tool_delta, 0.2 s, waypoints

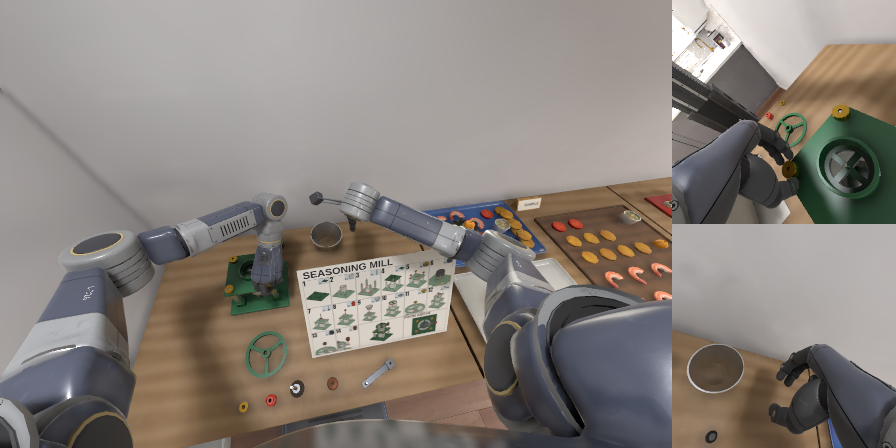R 56 539 430, 0 100 0, 20 0 98, 32, tips 15 23 124, 24 70 125, 6 70 126, -10 40 66, -21 39 60. L -196 621 271, 0 100 0, 12 0 99, 24, tips 15 -26 124, 25 -64 125, 6 -65 125, -10 -42 56, -22 -42 51. Base. Camera 761, 0 79 62, 100 0 0

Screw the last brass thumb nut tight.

R501500500500500500499t499500500i500500500m500500500r500500500l500500500 L501500500500500434508t500502500i499495500m500496500r500502506l500501504 B500500500
